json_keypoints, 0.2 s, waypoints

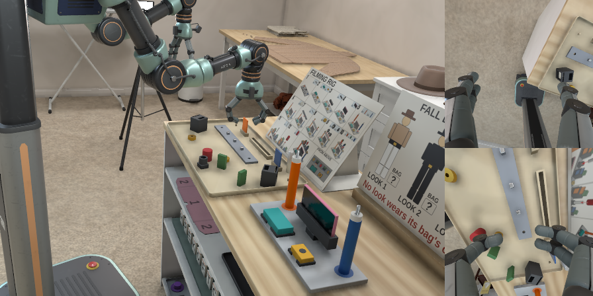R 541 -247 114, 0 0 -100, 87 -49 0, 47, tips 0 -33 130, 12 31 131, -12 31 131. L 567 184 218, 0 0 -100, 0 -100 0, 126, tips 0 75 145, 12 -74 147, -12 -74 147. Base. Camera -391 -1278 643, 58 71 -41, 79 -60 8
{"right": {"points": [541.5, -247.2, 234.3, 512.0, -230.6, 114.4, 570.2, -263.2, 114.1], "thumb": [0.0, -32.5, 129.6], "index": [11.5, 31.3, 130.7], "middle": [-11.5, 31.2, 130.8]}, "left": {"points": [566.2, 183.9, 337.6, 566.8, 110.8, 217.7, 566.7, 256.9, 217.6], "thumb": [0.0, 75.1, 145.5], "index": [11.5, -74.1, 146.5], "middle": [-11.5, -74.1, 146.5]}, "base": [0.0, 0.0, 0.000]}

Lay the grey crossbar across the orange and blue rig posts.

{"right": {"points": [556.9, -200.3, 208.9, 525.2, -187.1, 88.7, 589.6, -214.2, 89.1], "thumb": [0.0, -33.6, 130.0], "index": [11.5, 33.0, 131.7], "middle": [-11.5, 33.0, 131.8]}, "left": {"points": [566.4, 184.2, 337.5, 566.9, 111.0, 217.6, 566.8, 257.1, 217.4]}, "base": [0.0, -0.1, 0.000]}
